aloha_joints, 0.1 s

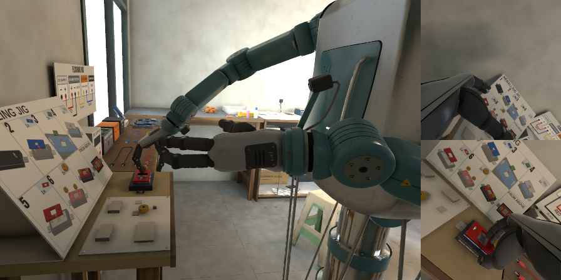R joints 69 47 -104 82 37 -31 63, 536 -281 47, 1 1 -100, 99 14 1, 36, tips 15 19 124, 24 72 125, 7 68 123. L joints -28 0 -11 136 15 -26 79, 382 104 257, 60 -80 -1, -78 -59 21, 96, tips 15 12 123, 21 -106 124, 4 -106 125. Torso joints 437. Camera 376 490 347, -4 -97 -25, -100 3 6
[-0.481, 0.001, -0.189, 2.377, 0.263, -0.447, 1.384, 1.00, 0.015, 0.012, 0.123, 0.021, -0.106, 0.124, 0.004, -0.106, 0.125, 1.211, 0.826, -1.817, 1.437, 0.643, -0.540, 1.098, 0.38, 0.015, 0.019, 0.124, 0.024, 0.072, 0.125, 0.007, 0.068, 0.123, 0.437]

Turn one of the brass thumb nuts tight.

[-0.484, -0.002, -0.192, 2.383, 0.259, -0.450, 1.382, 1.00, 0.015, 0.012, 0.123, 0.021, -0.106, 0.124, 0.004, -0.106, 0.125, 1.253, 0.843, -1.881, 1.349, 0.767, -0.442, 0.989, 0.44, 0.015, 0.020, 0.124, 0.023, 0.074, 0.125, 0.007, 0.078, 0.126, 0.436]
